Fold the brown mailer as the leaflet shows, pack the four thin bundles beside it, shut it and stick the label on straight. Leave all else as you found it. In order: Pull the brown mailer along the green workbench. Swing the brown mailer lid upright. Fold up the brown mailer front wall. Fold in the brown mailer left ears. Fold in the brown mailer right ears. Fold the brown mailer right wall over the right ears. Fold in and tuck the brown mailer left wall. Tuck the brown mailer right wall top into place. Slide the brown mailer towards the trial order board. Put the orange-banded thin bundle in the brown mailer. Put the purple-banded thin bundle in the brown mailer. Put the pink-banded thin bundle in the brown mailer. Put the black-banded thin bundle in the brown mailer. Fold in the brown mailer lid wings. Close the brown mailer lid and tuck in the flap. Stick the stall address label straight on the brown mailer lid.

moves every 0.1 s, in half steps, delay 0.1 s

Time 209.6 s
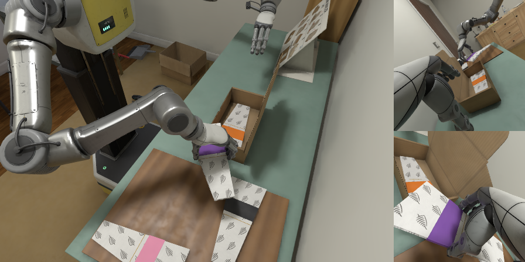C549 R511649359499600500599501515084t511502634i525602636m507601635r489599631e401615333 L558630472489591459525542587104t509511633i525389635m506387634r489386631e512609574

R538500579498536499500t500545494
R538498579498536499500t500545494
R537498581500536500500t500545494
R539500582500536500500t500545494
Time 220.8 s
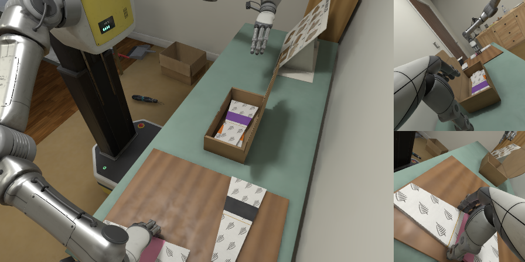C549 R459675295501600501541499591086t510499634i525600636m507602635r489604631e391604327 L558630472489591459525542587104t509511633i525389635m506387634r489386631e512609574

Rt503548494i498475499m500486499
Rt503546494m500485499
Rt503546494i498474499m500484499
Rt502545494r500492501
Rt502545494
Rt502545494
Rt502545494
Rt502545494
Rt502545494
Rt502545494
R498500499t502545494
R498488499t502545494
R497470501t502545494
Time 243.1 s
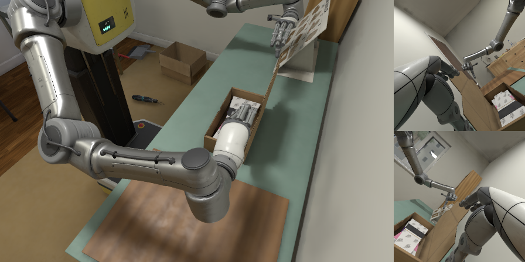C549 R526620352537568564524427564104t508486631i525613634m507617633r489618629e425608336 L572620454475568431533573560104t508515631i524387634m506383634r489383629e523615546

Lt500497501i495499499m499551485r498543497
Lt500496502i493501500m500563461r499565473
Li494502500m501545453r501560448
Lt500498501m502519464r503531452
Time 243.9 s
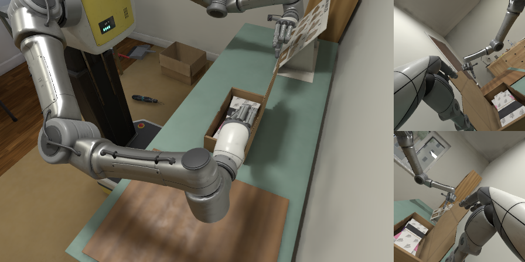C549 R526620352537568564524427564104t508486631i525613634m507617633r489618629e425608336 L572620454475568431533573560073t509511633i516390635m507453581r489457576e523615546

Rt500501501i498503499m499484500r499492501
Rt500502501i494501499m498451487r498464497
Rt500504502i493499500m500437462r499433473
Ri494498500m501453453r501438448
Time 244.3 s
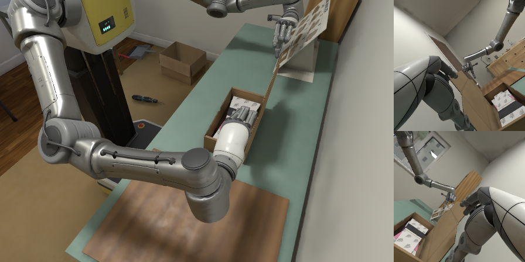C549 R526620352537568564524427564095t508487631i521614634m505581627r488593629e425608336 L572620454475568431533573560073t509511633i516390635m506453581r489456571e523615546

Rm502479463r500465451
Rr501491473
Rm500498493r501499489
Rr501501494
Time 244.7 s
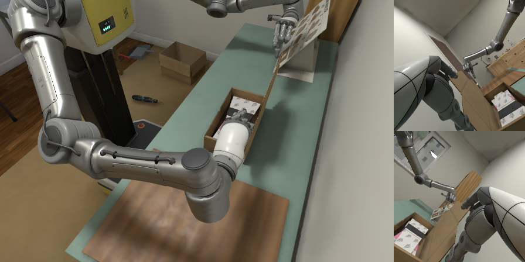C549 R526620352537568564524427564073t509490633i516610635m506547582r489543576e425608336 L572620454475568431533573560073t509511633i516390635m506453581r489456571e523615546

R507500504494496498500t501507501i500497500 L501498496501504496500t501494501i500502500
R523504507487486496500t502510501i500494500 L507500485505512491500t501491501i500506500
R534508511481480494500t502512501i500492500 L512504475508518488500t502489501i500508500
R538508512477478495500t501505500i500493499 L515504473509520486500t502490500i500507499
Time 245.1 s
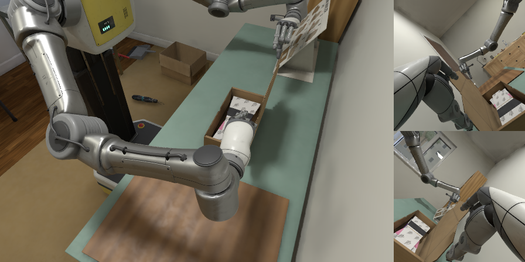C549 R529621353534571562517431570061t510498634i516604636m506547580r489544571e430605338 L573620452474570434539570559063t510503634i516396636m506453581r489456571e525613543

R529504509482482496500t501504500i500498499 L512504475509520484500t500496500i500502500
R509498505490492497500t501503500i500497500 L510500476509520484500t501481500i501518501m501500497r500500498
Rt500508501i500493501m500500499r500500499 L505498478508516488500t500500499i500502500m501500500r500501500
Rt500501500i500498500m501500500r500499500 Lt500494500i500505500m500500499r500500499
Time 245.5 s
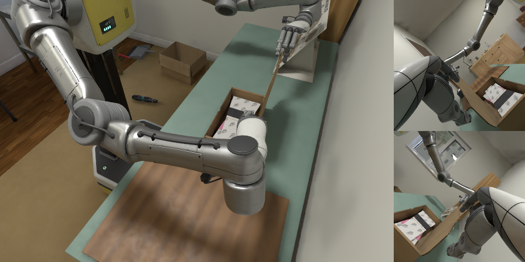C549 R534623354530576558508438578053t511504634i516598635m506547580r489544571e443598342 L577622446472577442555562556042t512489635i517409637m507453579r489456570e531604529

R499506508t500504500i500496500 Lt499507500i499493499m500500501r500500501
R508520521t500498499i500503499m500500501r500500501 Lt499504500
R512530529i500502500 L497508497i500496499
R510532528 L492522485
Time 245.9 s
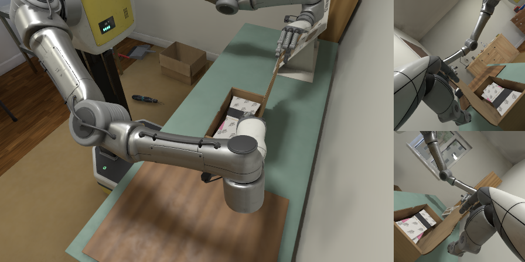C549 R535626356530576557508438578048t511507634i516596635m507547580r489543571e443600343 L577622446472578444557560556049t511494634i516404636m507453580r489457571e532602526

R507528523t500499500 L486530477i500499500
R505520518500500500500 L483532476
R503514518 L484528478
R503514516 L488522486
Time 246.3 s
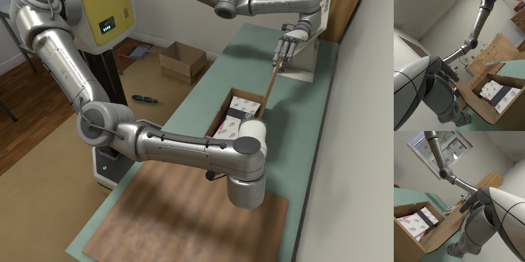C549 R538632361530576558508438578051t511505634i516597636m507547581r489544572e445603346 L575629440472578444557560556051t511495634i516403635m507453580r489457571e531605523

R503510511 L489516488
L491516489
R497498503 L492512491
hold
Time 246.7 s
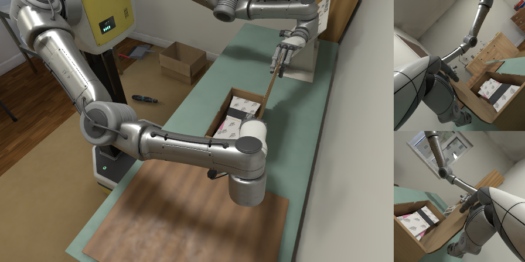C549 R539634362530576558509438578051t511505634i516597636m507547581r489544572e446604347 L573634438472578444557560556051t511495634i516403635m507453580r489457571e530607521

hold
hold
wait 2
R495496503 L496496501
hold
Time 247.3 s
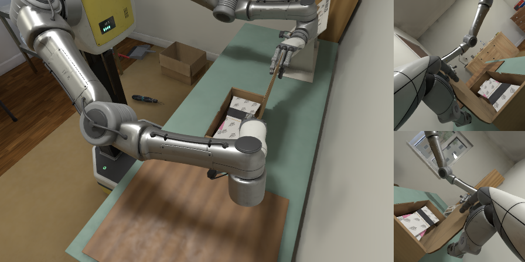C549 R539634362530576557509438578051t511505634i516597636m507547581r489544572e446604347 L573634437472578444557560556051t511495634i516403635m507453580r489457571e529608521

L497496501
hold
hold
R494498505505508506500t500501500i500499500 L493498502500490506500t500499500i500501500
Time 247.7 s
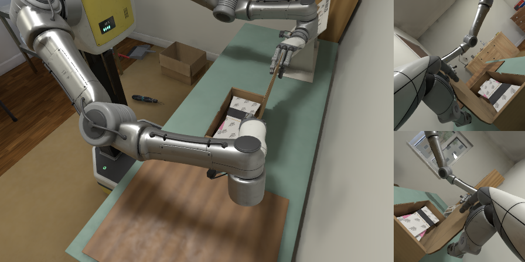C549 R538634362530576557509438578051t511505634i516597636m507547581r489544572e445604347 L573634437472578444557560556051t511495634i516403635m507453580r489457571e529608521

R492498506509518511500e471516487 L491498503500482513500t500497500i500504500e491518529
R490498505511522512500t500504500i500497500m500500499r500500499 L489498507501478515500t500499500i500501500
R489498503512522510500t500501500i500499500 L490498505499476516500t500495500i500505500
R491500503512522508500 L490500505497476516500t500501500i500499500
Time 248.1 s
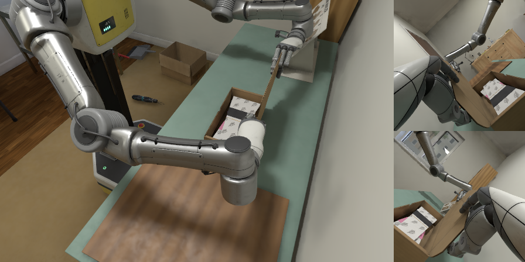C549 R538634363531575558521435573049t511506634i516596636m507547580r489544572e439608344 L572634438473577442546563563048t511494634i516405635m507453580r489457571e527612528

R490500505513522506500t500499500 L490502505496478513500i500498500
R489500507513522504500t500499500i500501500m500500501 L488502505494476513500
R489500507514522502500 L486502504494474513500
R489500507514524502500i499500500 L486502504493474510500
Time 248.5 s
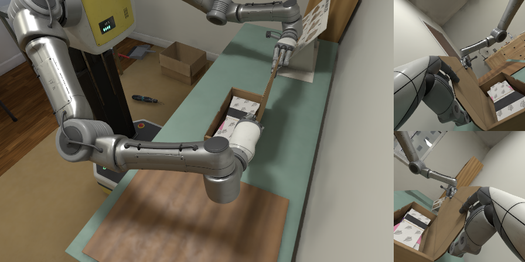C549 R536634364537572559536430562049t511506634i517595636m507547580r489544571e428614342 L570634438476573436527569568049t511494634i517405636m507453580r489457571e522619537

R489500509511526504500t500501501 L487500502493474508500i499500500
R489500509510526503500t500501500 L485500501493474508500t500496500i500504500
R491500510508526501500i499499500 L485500501494472506500t500490500i500510500m500500497r500500497
R490500512508528501500t500504500i500496500m500500499e451516495 L485502500494472505500t501481499i501518499e469522538
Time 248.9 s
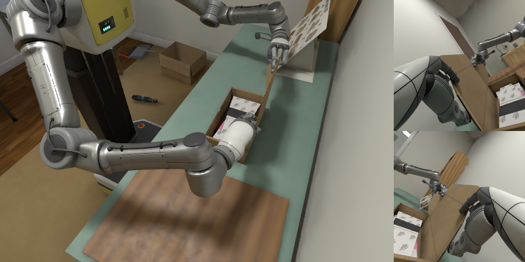C549 R535634365545568557548427549048t511507634i517595636m507547581r489544571e417620340 L568634438484569429509573568048t511494634i517405636m507453580r489457571e515626546

R492500512508528501500t500512500i500488500m500500497r500500498e454512494 L484502497494472505500t501481499i501516499m500500496r500500497
R492500512507526498500t501521499i501480499m500500496r500500497e459510496 L484500497494472506500t500490499i500505499m500500497r500500497
R494500513507526498500t501518499i501484499r500500497 L486500498494472506500t499497500i499499500m500500497
R494500513508526501500t500508499i500496499m500500497r500500497 L487500496494472506500t499501500i499495500m500500499r500500499
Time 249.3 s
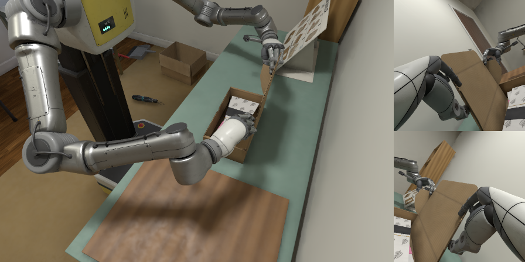C549 R534634367556566551556425535035t513514634i517584636m507547578r489544569e406623339 L566634438496566425492575566029t513482634i518420635m507453576r489457568e509630555

R494500513509526499500t499502500i499502500m500500497r500500497 L487500496494472506500t499502500m500500503r500500503
R496500513509526499500t499498500i499504500m500500499r500500499 L487502496494472506500t499506500i499493500m500500506r500500505
R498498518509526497500i499503500m500500503r500500503 L485500493492472504500t500503500i499497500
R498498520509522497500t499494500i499506500m500500506r500500505e521370440 L485498493491474503500t499506500i498493500
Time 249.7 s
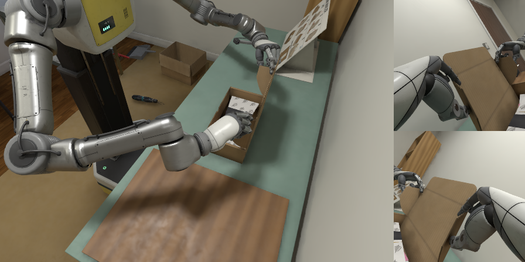C549 R533634369565563543562424519030t513519634i517583635m507547575r489544566e399619335 L565634437509563423475576560032t513483634i518416635m507453577r489457569e504631561

R494500511509522497500t499497500i499504500r500500505e537368451 L488500492490476505500t500502500i498496500
R495502503509524497500t499496500 L492502493490476505500t499504500i498492500
R496502507508524496500t500498500r500500501 L490502493491474503500t500502500i499494500
R498500512507524498500t499495500i500503500 L490500493491472503500t499505500i499491500
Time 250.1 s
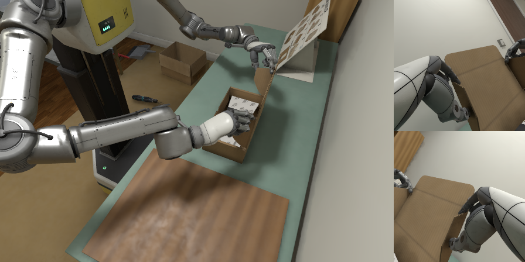C549 R533634371574558535561421502036t513515634i516587635m507547580r489543571e403596325 L563634436520559422463579549037t512487634i516414635m507453580r489457571e489648552

R500500513509526497500t499497500i499501500 L490502491490472505500
R500500515509526497500t499495500i499504500 L490504491490472505500i499494500
R502500513508524496500i499504500 L492502491491472503500t500499500i500501500
R503500511506518495500 L494502492493478502500t501489500i501512500m500500498r500500499
